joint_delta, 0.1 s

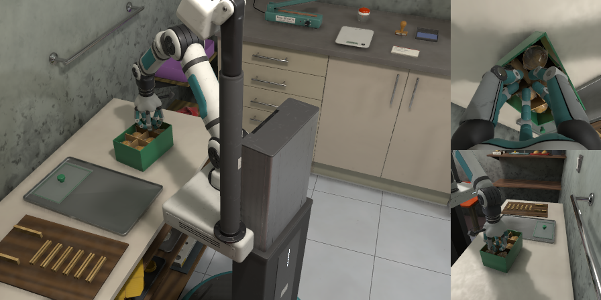R joints 21 38 94 0 48 -115, 598 -209 113, 0 0 -100, -6 100 0, 26, tips 0 -21 146, 20 -6 147, 12 17 147, -12 18 147, -21 -7 146. Torso joints 648. Base. Camera -548 920 1223, 45 -65 -62, -82 -57 0

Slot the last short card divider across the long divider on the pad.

R499500501498500502506t500499500i501499500m503504501r497504501l499500500 B500500500
